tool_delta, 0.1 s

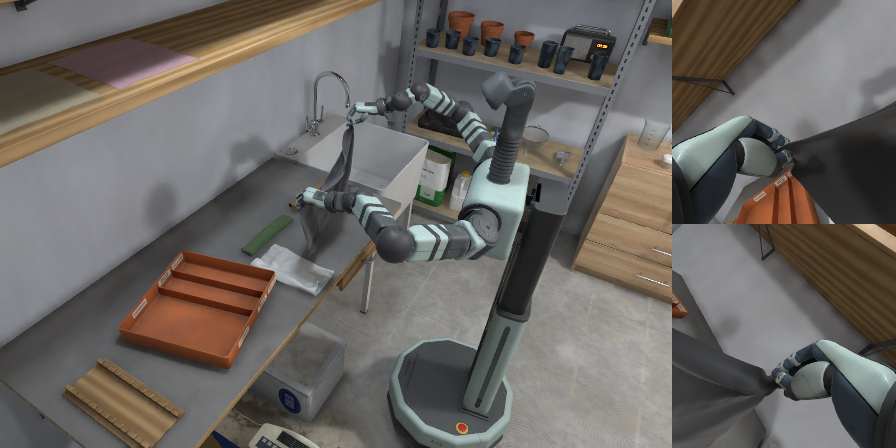R 80 792 1592, -53 85 4, -84 -53 8, 0, tips 15 45 100, 18 49 106, 5 42 104, -10 40 103. L -73 891 1220, -44 80 41, 81 55 -21, 0, tips 12 -44 100, 18 -47 105, 4 -47 104, -11 -43 102. Base. Camera 2039, 2 62 78, 100 -3 0

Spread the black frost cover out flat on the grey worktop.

R508466510501500500500t503522485i499477489m499493496r500500500 L491501469496492514500t505478485i498521490m500508496r500500500 B500500500
